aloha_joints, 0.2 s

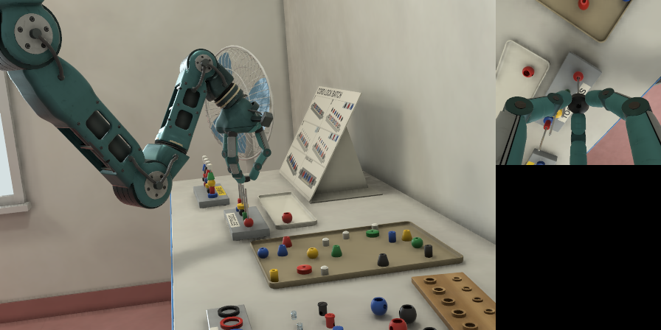R joints -30 29 119 -24 -112 -161, 467 177 915, 1 0 -100, -100 10 -1, 21, tips 0 -18 152, 16 9 152, -17 10 152. Torso joints 588. Base. Camera 182 -1030 1163, 23 96 -18, 96 -25 -9
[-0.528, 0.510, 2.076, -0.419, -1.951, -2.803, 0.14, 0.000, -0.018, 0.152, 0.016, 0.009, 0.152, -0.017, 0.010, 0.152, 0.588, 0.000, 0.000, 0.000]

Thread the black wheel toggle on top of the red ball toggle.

[-0.524, 0.487, 2.077, -0.407, -1.922, -2.786, 0.04, 0.000, -0.010, 0.149, 0.006, 0.004, 0.147, -0.007, 0.004, 0.147, 0.588, 0.000, 0.000, 0.000]
